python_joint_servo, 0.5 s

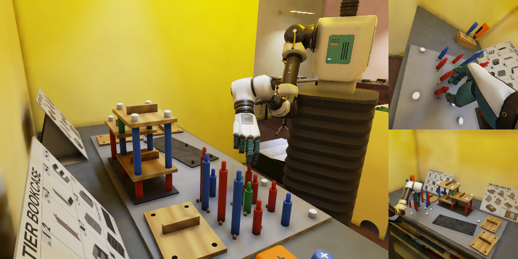R joints 29 -5 90 15 -86 -29, 566 -142 128, 0 0 -100, 83 55 0, 29, tips 15 25 124, 24 69 126, 6 69 125, -10 40 66, -21 39 60. Torso joints 447. Base. Camera 1281 143 450, -79 -54 -30, -57 82 1
arm.servo_j([0.502, -0.080, 1.563, 0.260, -1.504, -0.509])
arm.gripper.move(0.029)
arm.move_thumb(0.015, 0.025, 0.124)
arm.move_index(0.024, 0.069, 0.126)
arm.move_middle(0.006, 0.069, 0.125)
arm.move_ring(-0.010, 0.040, 0.066)
arm.move_little(-0.021, 0.039, 0.060)
torso.move(0.447)
base.move(0.000, 0.000, 0.000)

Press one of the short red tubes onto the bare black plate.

arm.servo_j([0.470, -0.079, 1.504, 0.264, -1.418, -0.534])
arm.gripper.move(0.016)
arm.move_thumb(0.015, 0.032, 0.124)
arm.move_index(0.024, 0.060, 0.125)
arm.move_middle(0.006, 0.062, 0.125)
arm.move_ring(-0.011, 0.040, 0.066)
arm.move_little(-0.021, 0.040, 0.059)
